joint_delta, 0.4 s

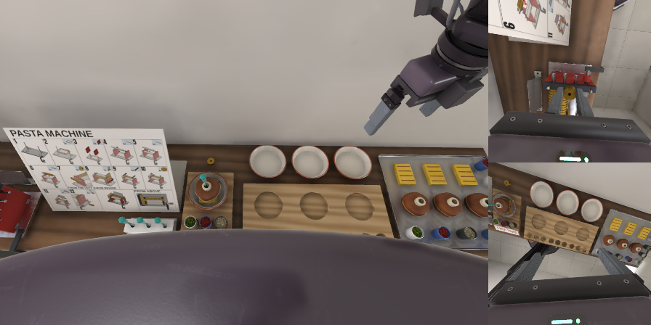R joints 156 58 -137 126 -83 31 126, 376 -276 438, 0 0 -100, 34 -94 0, 110. L joints 76 81 -109 46 -64 20 -31, 316 723 168, 0 0 -100, -100 2 0, 24. Torso joints 930. Base. Head 0 63. Camera 118 2 771, 45 0 -89, 0 -100 0

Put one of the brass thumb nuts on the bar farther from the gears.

L480479494469516519500476 B500500500
